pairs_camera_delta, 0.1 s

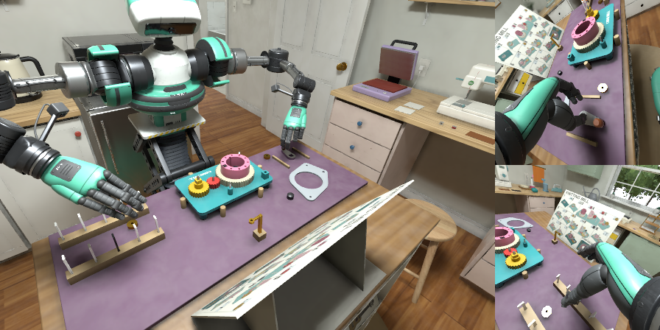R -269 68 550, 32 57 75, 88 11 -46, 96, tips 15 -12 123, 21 104 125, 4 106 126, -13 106 122, -27 101 104. L 148 -83 968, -5 82 57, 32 -53 79, 28, tips 15 -25 124, 24 -68 125, 6 -69 125, -10 -40 66, -22 -39 59. Base. Camera 558, 4 -82 -57

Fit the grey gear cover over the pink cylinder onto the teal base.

R: position x=+0 y=+0 z=+0 rotation rx=+0.0 ry=+0.0 rz=+0.0 thumb thumb_x=+0 thumb_y=+0 thumb_z=+1 index index_x=+0 index_y=+2 index_z=+0 middle middle_x=+0 middle_y=-1 middle_z=+0 little little_x=+0 little_y=+3 little_z=-2 | L: position x=+1 y=+20 z=-13 rotation rx=-0.1 ry=+0.0 rz=-0.1 thumb thumb_x=+0 thumb_y=+0 thumb_z=+0 index index_x=+0 index_y=+0 index_z=+0 middle middle_x=+0 middle_y=+0 middle_z=+0 ring ring_x=+0 ring_y=+0 ring_z=+0 little little_x=+0 little_y=+0 little_z=+0 | base forward=+0 left=+0 turn_left=+0.0
